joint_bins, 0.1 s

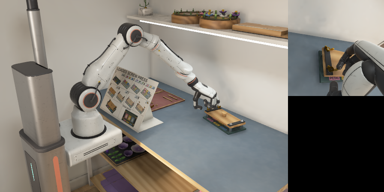R joints 10 38 93 -64 32 75, 755 -186 65, 3 -3 -100, 68 -73 4, 22, tips 24 37 155, 23 99 158, 9 62 105, -14 57 94, -31 56 85. Torso joints 533. Base. Camera -556 -1075 799, 62 68 -38, 74 -68 -1

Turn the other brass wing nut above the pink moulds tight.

126 125 133 124 128 134 40 128 128 128 128 128 128 128 128 128 128 128 128 128 128 128 128 128 128 128
